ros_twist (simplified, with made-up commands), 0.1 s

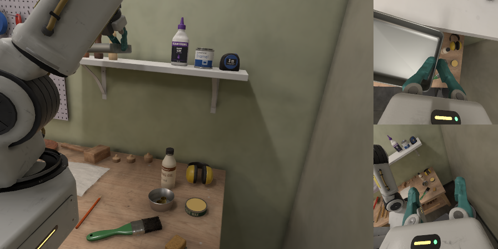R 360 -59 647, 29 89 -34, 93 -34 -12, 72. L 46 626 548, 13 55 -82, 98 -22 1, 2. Camera 338 -107 552, -8 95 -31, 99 11 8

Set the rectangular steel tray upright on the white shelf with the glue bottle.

right_twist: {linear: {x: 0.000, y: 0.000, z: 0.000}, angular: {x: 0.00, y: 0.00, z: 0.00}}
right_gripper: {position: 0.072}
left_twist: {linear: {x: 0.116, y: 0.187, z: 0.012}, angular: {x: -0.03, y: 0.00, z: 0.34}}
left_gripper: {position: 0.000}
